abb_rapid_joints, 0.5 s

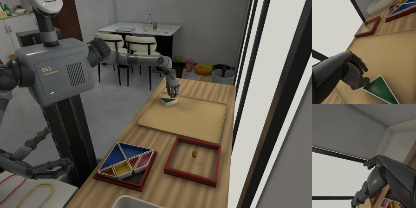R joints 8 35 11 101 -76 59 -125, 551 -195 373, 4 98 17, 92 3 -38, 96, tips 17 -13 122, 29 106 123, 6 107 125, -18 107 121. L joints -50 40 47 114 86 -67 -43, 230 591 90, -2 -1 -100, -98 21 2, 17, tips 17 -30 123, 25 -64 125, 6 -64 124, -13 -40 67. Torso joints 669. Base. Camera 1044 -256 766, -64 56 -54, 67 74 -2
T_ROB_R: MoveAbsJ [7.6,34.8,10.6,101.4,-76.0,59.3,-125.2], vmax, fine, tool0;
T_ROB_R: g_MoveTo 96.0;
T_ROB_R: Set_thumb [16.8,-12.7,121.9];
T_ROB_R: Set_index [29.1,106.0,123.5];
T_ROB_R: Set_middle [5.6,107.0,124.6];
T_ROB_R: Set_ring [-18.0,106.8,121.1];
T_ROB_L: MoveAbsJ [-49.9,39.7,46.6,114.1,86.1,-66.9,-43.3], vmax, fine, tool0;
T_ROB_L: g_MoveTo 17.2;
T_ROB_L: Set_thumb [16.6,-30.0,123.5];
T_ROB_L: Set_index [25.0,-63.8,125.0];
T_ROB_L: Set_middle [5.6,-63.6,124.2];
T_ROB_L: Set_ring [-13.1,-40.2,66.5];
Set_torso [669.0];
Set_base [0.0,0.0,0.0];

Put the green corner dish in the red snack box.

T_ROB_R: MoveAbsJ [7.6,34.8,10.6,101.4,-76.0,59.3,-125.1], vmax, fine, tool0;
T_ROB_L: MoveAbsJ [-50.2,38.8,46.0,113.0,85.5,-66.2,-44.9], vmax, fine, tool0;
T_ROB_L: g_MoveTo 17.5;
T_ROB_L: Set_thumb [16.7,-29.9,123.5];
T_ROB_L: Set_index [24.7,-63.7,124.9];
T_ROB_L: Set_middle [5.6,-64.4,124.2];
T_ROB_L: Set_ring [-13.3,-40.2,66.6];
